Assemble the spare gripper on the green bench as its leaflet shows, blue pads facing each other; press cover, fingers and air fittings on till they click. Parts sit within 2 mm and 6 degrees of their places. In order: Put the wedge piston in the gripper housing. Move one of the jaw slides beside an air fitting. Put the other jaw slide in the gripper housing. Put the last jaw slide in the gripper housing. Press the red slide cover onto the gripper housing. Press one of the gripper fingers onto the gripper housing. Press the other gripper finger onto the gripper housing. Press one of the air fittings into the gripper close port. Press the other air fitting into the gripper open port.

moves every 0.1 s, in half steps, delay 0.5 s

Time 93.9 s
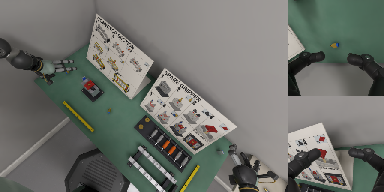C568 R617663258532543584576542450044t500466631i523602629m500528630r477602629e536645154 L400698362519594527409527470036t500528629i523398629m500474631r477398630e330599301

R514594503469534486500t500503498m500504501e499518555 L505538530485564516500
R506574500474526489500e508512549 L503536520487548513500
R501548499484516493500t500501500 L502526510493524507500
R501524499493508496500 L500516503499510501500
R499506499497502497500
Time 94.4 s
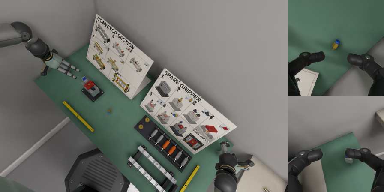C568 R629696259567559546546515413038t500469630i523602630m500525630r477602630e526656168 L400708374506600507411502545036t500528629i523398629m500474631r477398630e354603317

L497500497501500501500
hold
hold
hold
hold
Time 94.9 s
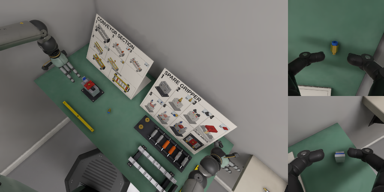C568 R630709258575560528535500406037t500472629i523601630m500526630r477601630e527658176 L400715378501600500424501565036t500528629i523398629m500474631r477398630e368606321

L500498497
hold
hold
hold
R498506493500502500500
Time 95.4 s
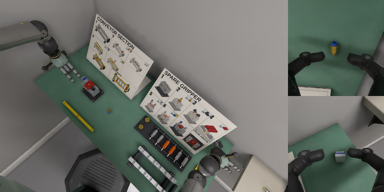C568 R630709259575560528535500406037t500472629i523601630m500526630r477601630e527658176 L400715378500600500424500565036t500528629i523398629m500474631r477398630e368606321

R497514489 L500498497
R497520489
R498522490500502500500
R503522494
R504520499
R504516499
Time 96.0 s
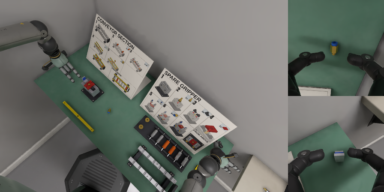C568 R630711257575560527534500406037t500472629i523601630m500526630r477601630e526658176 L400715378500600500424500565036t500528629i523398629m500474631r477398630e368607321

R503508500
hold
hold
hold
hold
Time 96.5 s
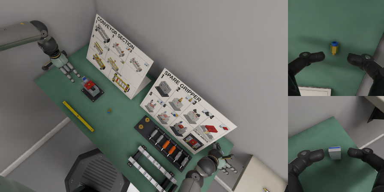C568 R630716256575560527533500406037t500472629i523601630m500526630r477601630e526659177 L400715378500600500424500565036t500528629i523398629m500474631r477398630e368607321

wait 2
R499498496
hold
R499498499
hold
Rt500502500m500499500
R501502499t500505500m500495500
R503504500t500505500
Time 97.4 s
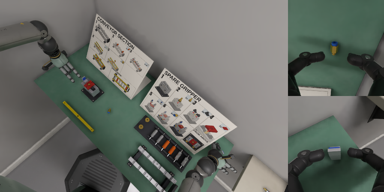C568 R631717256575560527533500406037t500472629i523601630m500526630r477601630e526659178 L400715378500600500424500565036t500528629i523398629m500474631r477398630e368607321

Rm500495500
Rt500503500m500495500
Rm500495500
Rt500503500m500495500
Rt500503499m500495500
Rt500504499m500495500
